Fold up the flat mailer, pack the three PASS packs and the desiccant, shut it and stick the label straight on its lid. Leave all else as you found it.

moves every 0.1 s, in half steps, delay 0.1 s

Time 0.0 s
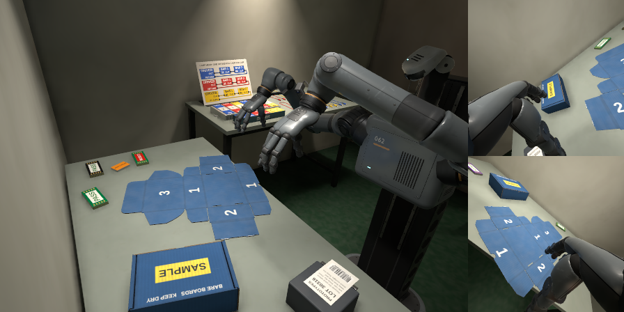C527 R525610533500600500415500448096t517487622i529606624m506607625r482607621e605621577 L535584411499600500585501553096t517513622i529394623m506393625r482393621e624560371

hold
R500496500 L500496500
R500488500e500488500 L500488500e500488500
R500476500e502474500 L500476500e500474500
R502462500e500464500 L502462500e500464500
R502454498e496458499 L502454500e500458502
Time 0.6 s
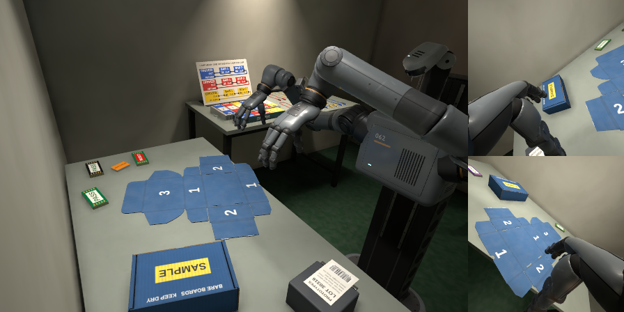C527 R525606533500600500415500448096t517487622i529606624m506607625r482607621e605618577 L535580411499600500585501553096t517513622i529394623m506393625r482393621e624557371

R500448498e494454501 L500448500e500454502
R500454500e498456500 L500454500e500456500
R500454502e500456500 L500454500e500456500
R500456500e500456500 L500458498e500458500
R500458500e500458500 L500458498e500458500
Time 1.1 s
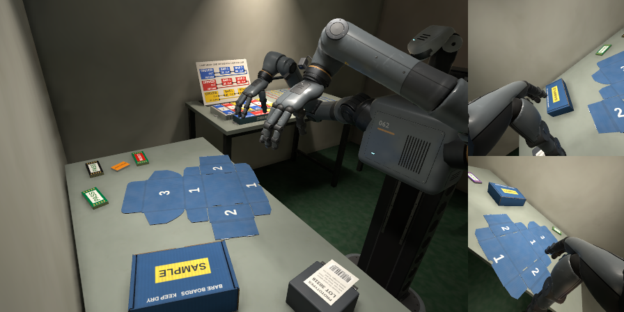C527 R525593533500600500415500448096t517487622i529606624m506607625r482607621e604606577 L535567411499600500585501553096t517513622i529394623m506393625r482393621e624546371

R500458500e500458500 L500458500e500458500
R500458500e500458500 L500458500e500458500
R500458500e500458500 L502458500e500458500
R500460500e502460500 L502460500e500460500
R500462500e502460500 L500462500e500460500
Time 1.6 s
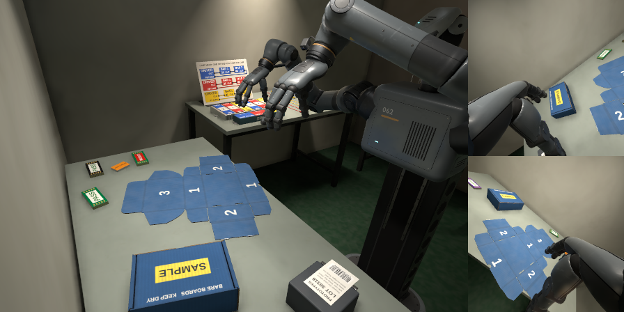C527 R525581533500600500415500448096t517487622i529606624m506607625r482607621e604594577 L535555411500600500585501553096t517513622i529394623m506393625r482393621e624534371

R502462500e502462500 L500462500e500460500
R500460500e500462500 L500460500e500460500
R500460500e500460500 L500458500e500460500
R500464498e502462500 L500464500e500462498
R502472498e506466499 L500472500e501466496
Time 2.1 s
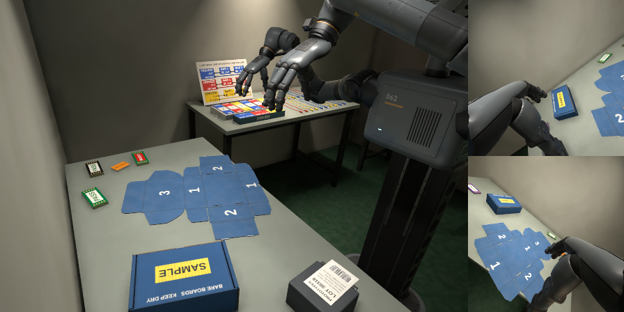C527 R525571533500600500415500448096t517487622i529606624m506607625r482607621e604583577 L535545411499600500585501553096t517513622i529394623m506393625r482393621e624523371

R500484500e506478499 L500484498e501478496
R500494500
L500500500
hold
hold
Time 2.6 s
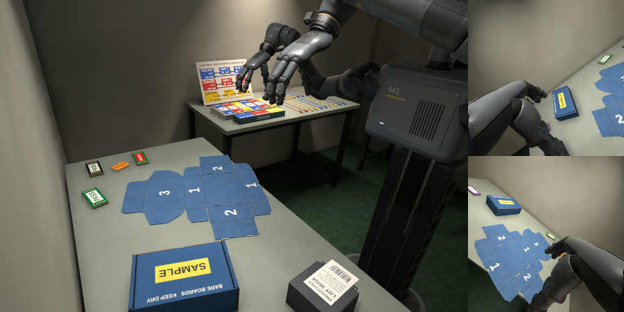C527 R525568533500600500415500448096t517487622i529606624m506607625r482607621e605579577 L535542411499600500585501553096t517513622i529394623m506393625r482393621e624518371

hold
B500500498
B498500492
B495500481
B492500469
R505500507 B490500459
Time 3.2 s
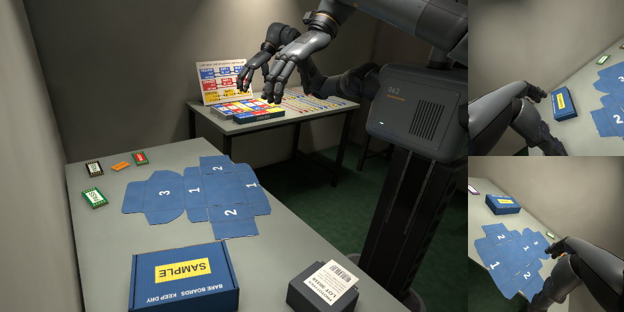C527 R527568536500600500414500450096t517487622i529606623m506607625r482607621e608579579 L534542413500600500586500551096t517513622i529394623m506393625r482393621e622518372

L503498507 B488501451
L501498504 B486501443
B484501438
R502498500 B482501432
B481501427
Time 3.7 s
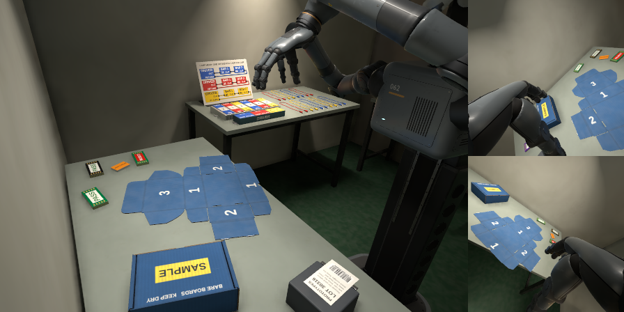C527 R548568564500600500406500467096t517487622i529606623m506607625r482607621e636579591 L531542443500600500594500534096t517513622i529394623m506393625r482393621e610518385

R504498503 L504498503 B480501423
B480502420
B479502419
B479502419
B480502423
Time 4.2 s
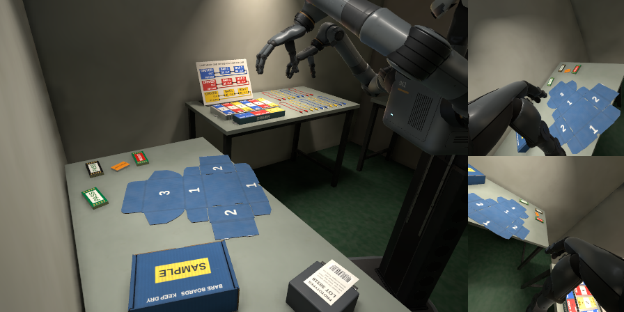C527 R590568599500600500400500496096t517487622i529606623m506607625r482607621e682579598 L539542487500600500600500505096t517513622i529394623m506393625r482393621e597518409

B481502426
B482502431
B484501437
B486501444
B487501452
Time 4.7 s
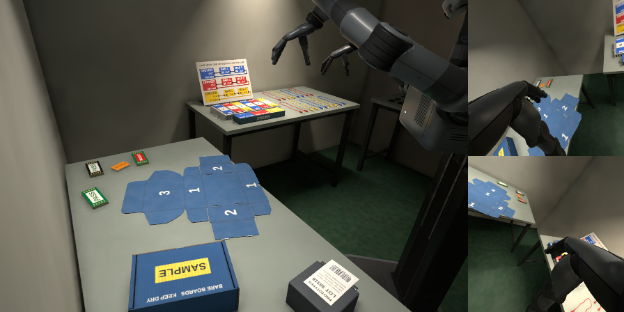C527 R637568618500600500403500523096t517487622i529606623m506607625r482607621e724579593 L558542525499600500598501478096t517513622i529394623m506393625r482393621e592518434

R496498497 L497500495 B489501460
B492501470
R496500497 B495501480
B498501490
R494500499 L494502497 B503501496
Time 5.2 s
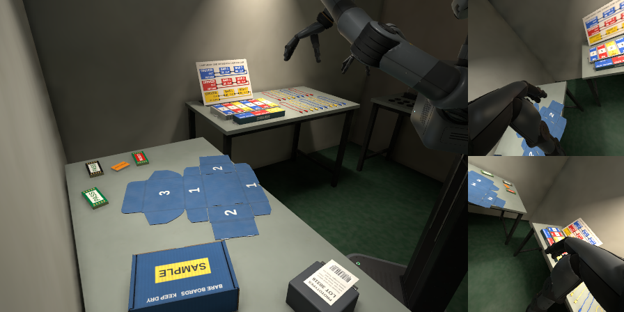C527 R662568623499600500407499536096t517487622i529606623m506607625r482607621e745579586 L571541541499600500594501465096t517513622i529394623m506393625r482393621e592518446

B513500495
B525500490
B537500483
B547499477
L493504507 B555499474
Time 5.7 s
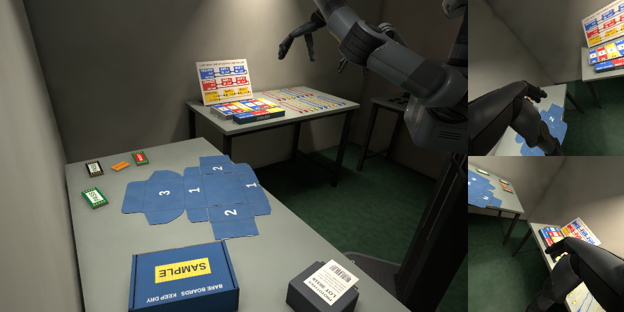C527 R656567626499600500408499538096t517487622i529606623m506607625r482607621e738579588 L563541546499600501593501463096t517513622i529394623m506393625r482393621e583518451

R500502502 B561498473
B563498474
B564498473
B563498476
B558498477
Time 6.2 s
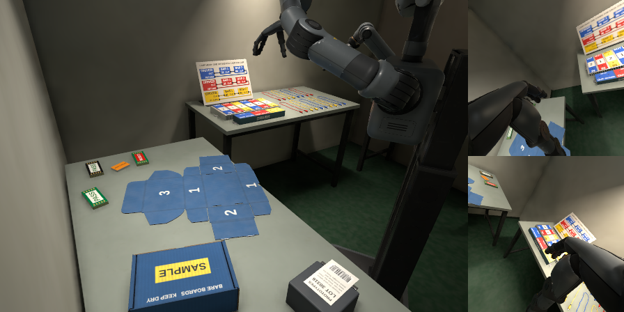C527 R640568643500600500411500546096t517487622i529606623m506607625r482607621e719579597 L540542572500600500589501455096t517513622i529394623m506393625r482393621e551518475

B552498480
B542499484
R505498497 B531499490
L505496493 B519499494
B507499499
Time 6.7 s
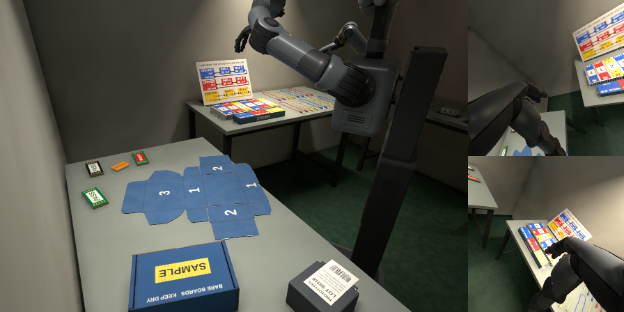C527 R627568657500600500415500553096t517487622i529606623m506607625r482607621e704579605 L522542593500600500586500448096t517513622i529394623m506393625r482393621e528518495

R505496495 B501499508
B500499521
B501499534
R492500501 B502499546
L490504498 B503499556
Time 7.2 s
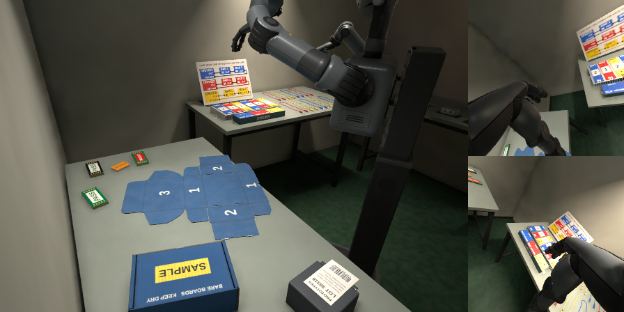C527 R620568657499600500413499549096t517487622i529606623m506607625r482607621e697579609 L519541588499600500588501452096t517513622i529394623m506393625r482393621e526518491

B503499564
B503500570
R500498498 B503500575
L502498498 B503500578
B503500578
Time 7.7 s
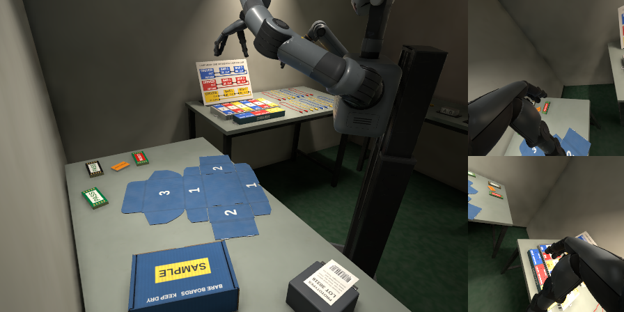C527 R582568650500600500404500527096t517487622i529606623m506607625r482607621e669578622 L500542559499600500597501474096t517513622i529394623m506393625r482393621e531518467

L498500498 B503500575
B503500570
R504500499 B503500565
B503499557
B503499546
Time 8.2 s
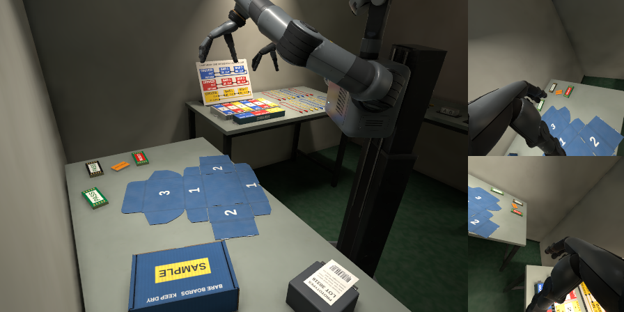C527 R543568630500600500400500499096t517487622i529606623m506607625r482607621e635578627 L489542520499600500600501502096t517513622i529394623m506393625r482393621e545518440

R502500502 L502500502 B502499534
L501500504 B501499522
R504500503
R505500505 L503498505
hold
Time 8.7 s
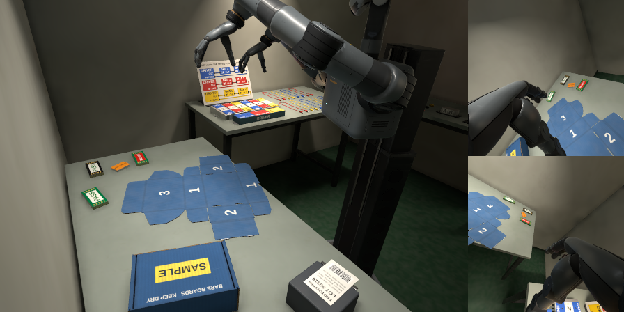C527 R529568619500600500401500488096t517487622i529606623m506607625r482607621e620579627 L488542504500600500599500513096t517513622i529394623m506393625r482393621e552518431

R500500500
hold
L498500498
hold
hold
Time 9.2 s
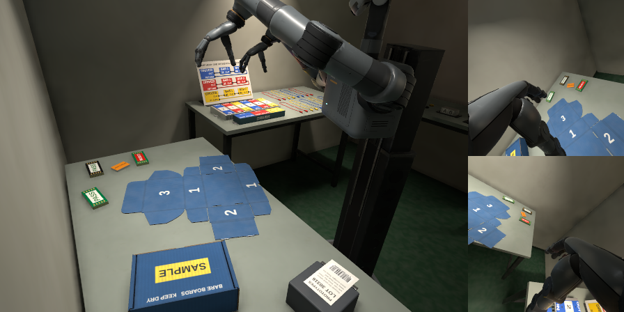C527 R530568620500600500401500488096t517487622i529606623m506607625r482607621e621579627 L488542505499600500599501513096t517513622i529394623m506393625r482393621e552518432

hold
B500500500
L502502502502500498500
L507506509509502495500
L513512518515504492500
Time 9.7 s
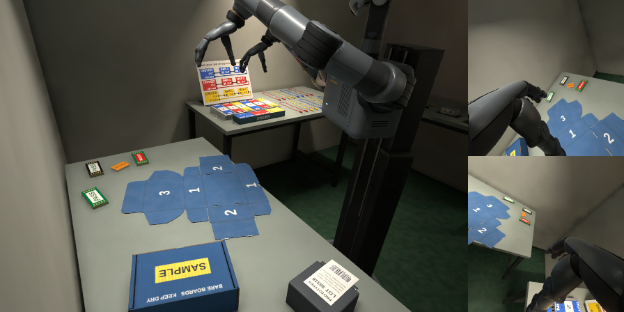C527 R530568620500600500401500488096t517487622i529606623m506607625r482607621e621579627 L488542505500600501599500513096t517513622i529394623m506393625r482393621e551518432

L520514528522506489500e498512488
L525514534529508486500e498514486
L532512540535508481500e497522483
L539510545540506476500e495528481
L545502548547506473500e496532477
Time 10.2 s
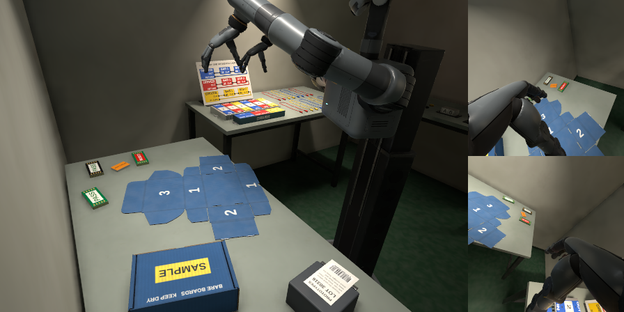C527 R530568620500600500401500488096t517487622i529606623m506607625r482607621e621579627 L494545515512597523599487505096t517513622i529394623m506393625r482393621e551523428

L552492551554504468500e499536471
L555478550559502461500e499540471
L555462546564498454500e501544468
L553446535569496449500e504548464
L545430524571492441500e506554463
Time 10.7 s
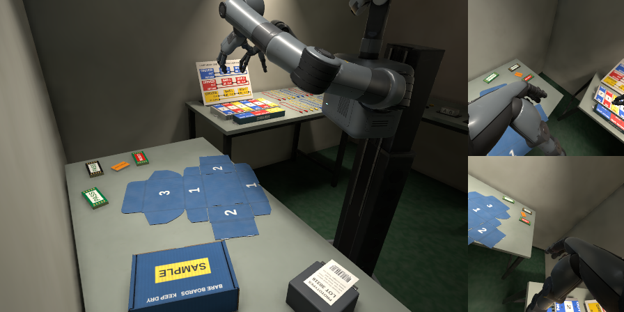C527 R530568620500600500401500488096t517487622i529606623m506607625r482607621e621579627 L509540530539565565590458489096t517513622i529394623m506393625r482393621e550532421

L531414507572488435500e508554465
L514404490573486427500e512556461
L493400468574484421500e516556462
L470404448573482415500e518560462
L447418428570482408500e524564463
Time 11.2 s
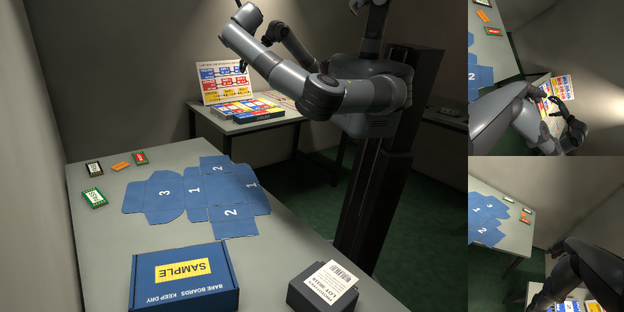C527 R530568620500600500401500488096t517487622i529606623m506607625r482607621e621579627 L515514531544481588556429457096t517513622i529394623m506393625r482393621e553546412

L425436411569482402500e529560462
L407464398565482397500e532558463
L396496392560482394500e534558467
L391528387559484390500e538554468
L394566389557486390500e542552468
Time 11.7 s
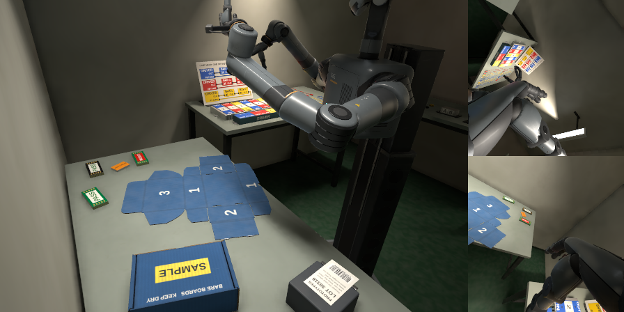C527 R530568620500600500401500488096t517487622i529606623m506607625r482607621e621579627 L493498506478420556504442419096t517513622i529394623m506393625r482393621e561561402

L403600397551488389500e544544469
L420628410547490388500e545544473
L444646424544490392500e544540477
L468664438542492393500e549538476
L495668457537496399500e546532477
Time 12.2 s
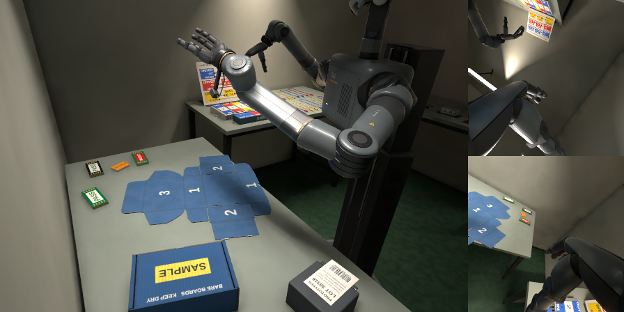C527 R530568620500600500401500488096t517487622i529606623m506607625r482607621e621579627 L467528478407467518481499402096t517513622i529394623m506393625r482393621e573572394

L519668469533498400500e546526479
L536662476528498403500e544520481
L553650476525496407500e542510480
L558640467521492408500e540498478
L559626449517484410500
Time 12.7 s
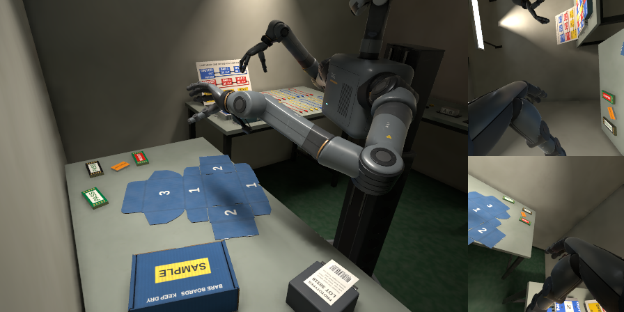C527 R530568620500600500401500488096t517487622i529606623m506607625r482607621e621579627 L474576468415549516505539408096t517513622i529394623m506393625r482393621e585579388

L554608428513476411500
L544580418508472424500e526462476
L534556418504470438500e520458479
L526538427502472452500e517464485
L523526437501474460500e514470488
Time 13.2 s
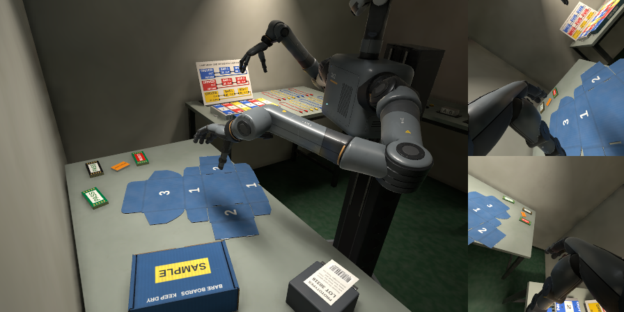C527 R530568620500600500401500488096t517487622i529606623m506607625r482607621e621579627 L489603450466593513552530420096t517513622i529394623m506393625r482393621e594572382

L519518448499480469500e510476491
L514510464499486480500
L508504479500490488500
L504502490
hold
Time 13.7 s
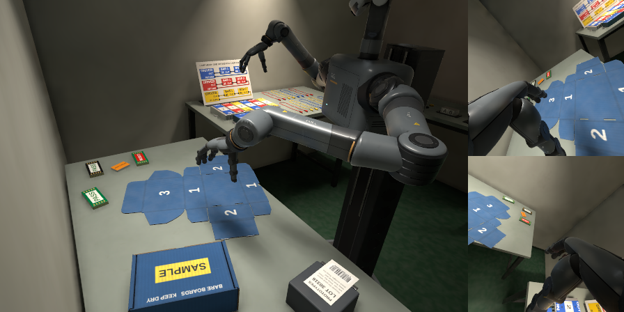C527 R530568620500600500401500488096t517487622i529606623m506607625r482607621e621579627 L495608438489599510571514431096t517513622i529394623m506393625r482393621e597566380

hold
hold
Lm500503500
Lm500519498r501513502
Lm500547484r503539495
Li500501500m500555461r505560469
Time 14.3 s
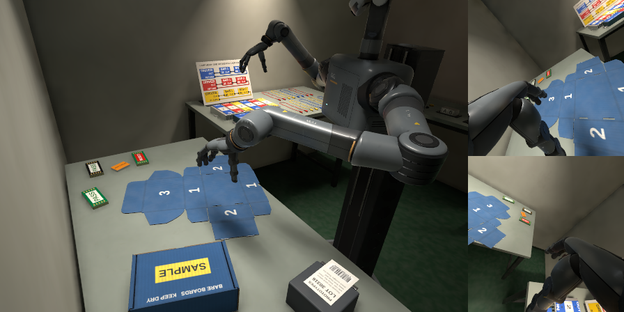C527 R530568620500600500401500488096t517487622i529606623m506607625r482607621e621579627 L495608438490599510571514431096t517513622i529394623m506407623r483402622e597566380

Lm500538456r503548450
Lm500515469r501524457
Lr500505479
Lm500501496r500501493
Lr500500495
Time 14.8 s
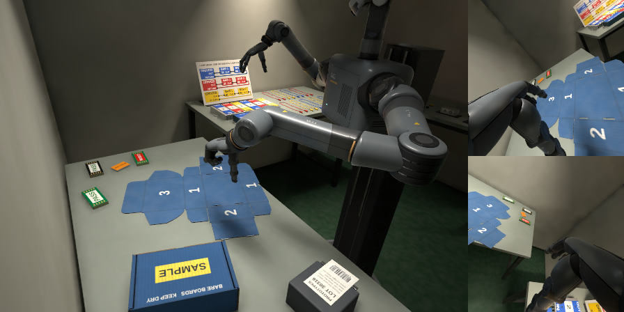C527 R530568620500600500401500488096t517487622i529606623m506607625r482607621e621579627 L495608438490599510571514431071t517513622i529395624m506456576r487460571e597566380

Rm500497500
Rm500480498r501487501 Lr500500498
Rm500453484r503461495
Ri500499500m500445461r505440469
Rm500462456r503451452
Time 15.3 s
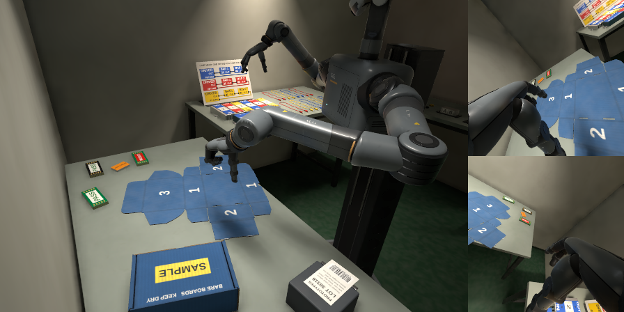C527 R530568620500600500401500488084t517487622i529606624m506569615r485577619e621579627 L495608438490599510571514431071t517513622i529395624m506456575r487460567e597566380

Rm500485469r501477454
hold
Rr500500492
Rt500501500i500497501r500500498 Lt500499500i500503501
R483518479500490500500t500506502i499488502m500500499 L494512501500504500500t500494502i499512502
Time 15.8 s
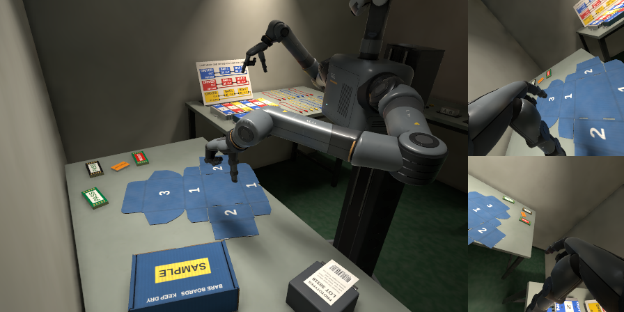C527 R530568620500600500401500488071t517487622i529605624m506544576r487540568e621579627 L495608438490599510571514431071t517513622i529395624m506456575r487460567e597566380

R460542449498478502500t500512502i498484499 L484528501500508500500t500488502i499516499
R446556432497470504500t500514501i499487496 L478538500500510500500t500486501i499513496
R441562427497468504500t500510499i499490490 L478542500500512500500t500490499i499510490
R445560430497468504500t500508494i499489486 L480540501500512500500t500492494i499511486
R447558430495468503500t500511486i500495492 L480538501500512500500t500489486i500505492
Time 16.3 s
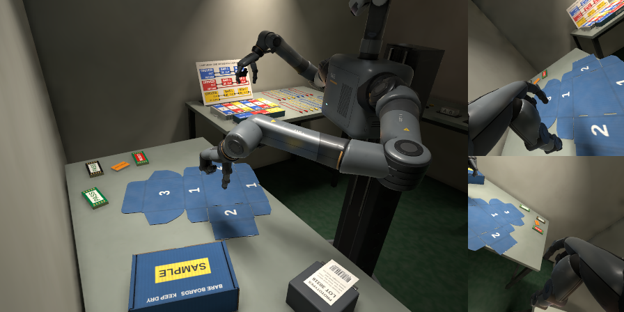C527 R518580605499600498406498466044t517503623i527583617m506544575r487540567e617580627 L490617438491599511565514425044t517497623i527417617m506456575r487460567e593571383

R445560430495468503500t500511485i500497494 L480538501500512500500t500489485i500504494
R443560430497468504500t500508496i500497499r500500499 L478538500500512500500t500492496i500504499m500500499
R443562428497468504500t500496503i500500499r500499500 L478540500500512500500t500504503i500500499
R443560428495470503500t500500499i500501500r500499500e443486503 L478538500500510500500t500500499i500499500
R443560430495470503500t501509496i500493498m500500498r500500499 L480538501500510500500t501491494i500507497m500500499r500500498
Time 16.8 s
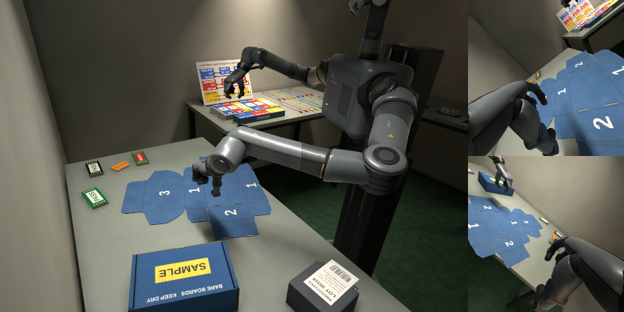C527 R503597586498600495420496440031t517513614i527578610m506544575r487540567e605577629 L485627438492599512556514418031t517487614i527423610m506456574r487460567e586578388

R445558430497468506500t501519494i499484495m500500497r500500497 L480538501500512502500t501481492i499515494m500500497r500500497
R445558430497468506500t500499497i500500499m500500501r500501500 L480538501498512502500t500501498i500499500m500500501r500500501
R443558430497468506500t500493498i501507501m500500502 L480538501498510500500t499507500r500500502
R441560429495468503500r500500502 L481538503500510500500
R441560427495468503500 L483538503500508500500
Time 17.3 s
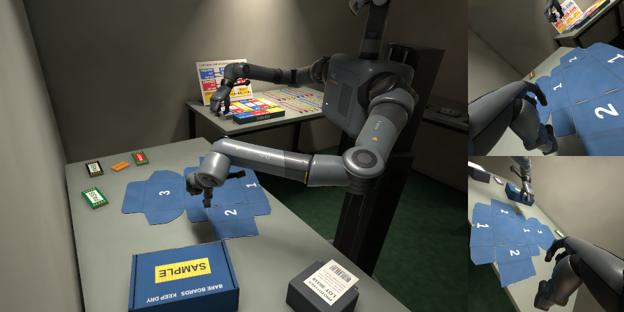C527 R488613567497600492442492419025t518518607i527575608m506544575r487541566e586579625 L479638438494599512547514413025t517482608i527425609m506456575r487460567e578582395

R443560428497468504500 L486538502500506500500t500501500
R443558428497468506500 L489536504500506502500
R443558430497470506500 L491534505500504502500
R443558430497470504500 L495536507500502500500
R443558430497470504500 L497536508
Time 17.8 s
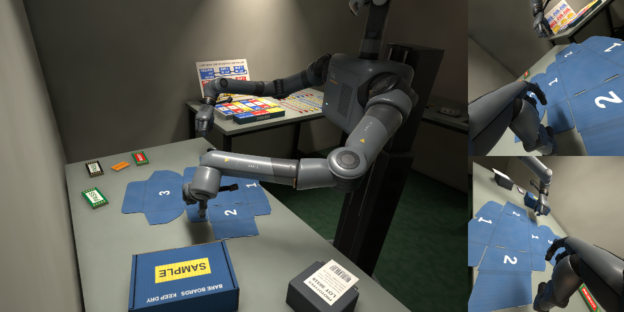C527 R472629547498599488468489406028t518516607i527577609m506544575r487540567e564589608 L476648439494599513542514410028t517484608i527424609m506456575r487460567e572586402

R443560430499470504500 L499536508e490506513
R452562435499472504500 L499530506
R459568441499476504500 L499524504
R475574457499486504500 L500518502
R490576472 L502514502
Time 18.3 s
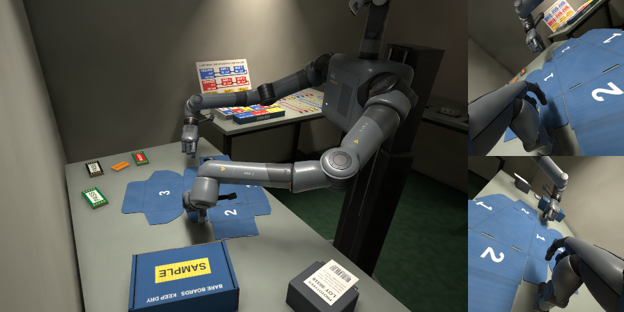C527 R459647529500599486494486401028t518516607i527577609m506544575r487540567e544589581 L475656441494599513542514410028t517484608i527424609m506456575r487460567e570588406

R500566488 L502512502
R501546496 L500512502
R500524500 L500508502
R500510500500498500500
R502510500t499500500
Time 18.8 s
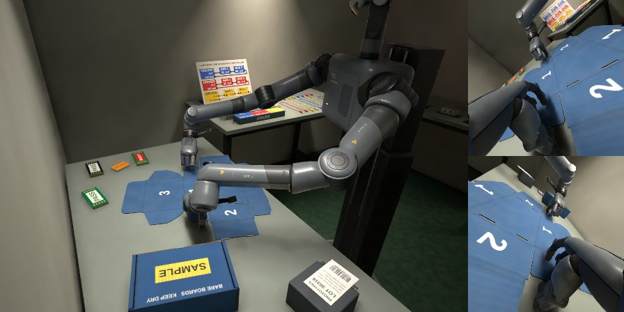C527 R459658526499599486495486401027t518516607i527577609m506544575r487540567e541589570 L475659441494599513542514410028t517484608i527424609m506456575r487460567e569590407

hold
Rt499499501 L498502500
hold
Rt498499501
L496502497
hold
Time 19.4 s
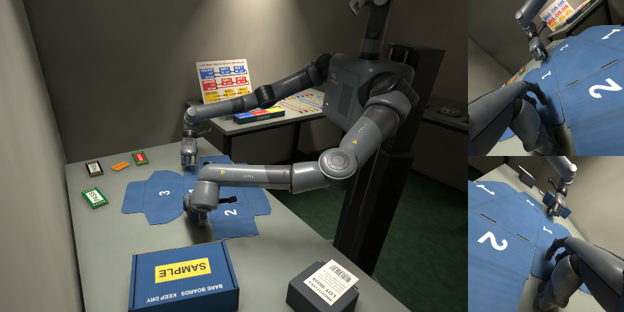C527 R459658526499599487495487401028t518516607i527577609m506544575r487540567e540589569 L476659441494599513542514410028t517484608i527424609m506456575r487460567e569590407

hold
R499508494t498499501 L498506502498502500500
R498508486 L499510506
R499506480498500500500 L496508510
R502506478t498500501 L496506513
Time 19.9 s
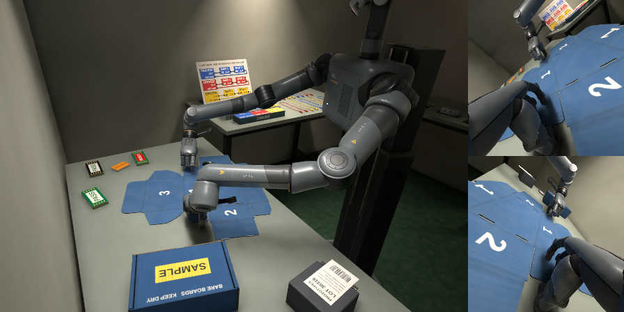C527 R459658525499599487495487401028t517515608i527577609m506544575r487540567e540588568 L475660441494599512541513410028t517484607i527424609m506456575r487460567e569590408

R502506486 L498504512
R501502492 L498502510
R501492494494500499500t500502500 L499490508504500501500
R501480494492500499500t501502500 L499478508506500501500t501498500
R502468490492500501500t502503499 L498468510508500503500t502497499
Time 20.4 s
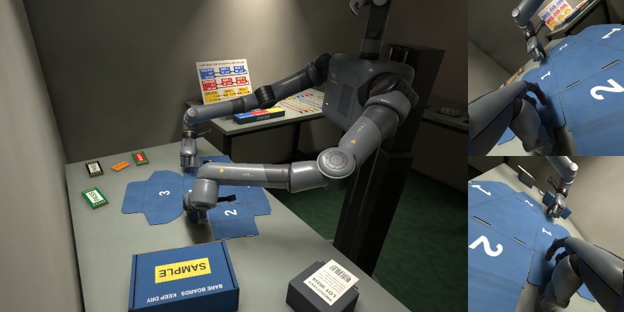C527 R459658523499599486495486401030t515514609i527577609m506544575r487540567e540589568 L475659442494599512541513410029t516486608i527424609m506456575r487460567e569590408

R504460487490500500500 L500462514510500504500
R507460481490500500500t502504498 L499460520510500504500
R506462475488502500500t503505497 L498464526510498504500t502496498
R505466466488508500500 L495468534512492504500
R506472461488516500500t503505498 L492472539512486504500
